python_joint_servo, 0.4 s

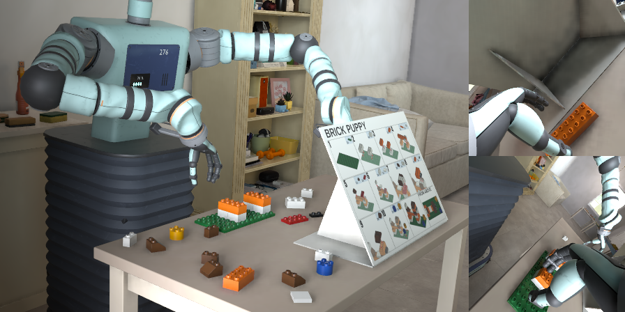R joints 66 62 -69 117 107 -57 -16, 401 -95 102, 0 0 -100, -4 100 0, 43, tips 13 11 104, 17 67 105, 3 67 105. L joints 86 68 -102 91 63 -39 78, 600 298 73, 0 -1 -100, -100 3 0, 73, tips 13 4 105, 18 -81 106, 3 -81 106. Torso joints 216. Base. Camera 1331 -1106 467, -62 75 -22, 76 65 5
right.servo_j([1.158, 1.076, -1.202, 2.042, 1.874, -0.988, -0.273])
right.gripper.move(0.043)
right.move_thumb(0.013, 0.011, 0.104)
right.move_index(0.017, 0.067, 0.105)
right.move_middle(0.003, 0.067, 0.105)
left.servo_j([1.502, 1.184, -1.776, 1.595, 1.108, -0.678, 1.369])
left.gripper.move(0.073)
left.move_thumb(0.013, 0.004, 0.105)
left.move_index(0.018, -0.081, 0.106)
left.move_middle(0.003, -0.081, 0.106)
torso.move(0.216)
base.move(0.000, 0.000, 0.000)

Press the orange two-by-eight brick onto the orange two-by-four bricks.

right.servo_j([1.159, 1.074, -1.203, 2.039, 1.876, -0.990, -0.273])
right.gripper.move(0.044)
right.move_thumb(0.012, 0.011, 0.104)
right.move_index(0.017, 0.067, 0.106)
right.move_middle(0.003, 0.066, 0.105)
left.servo_j([1.488, 1.175, -1.769, 1.584, 1.084, -0.683, 1.391])
left.move_middle(0.004, -0.082, 0.106)
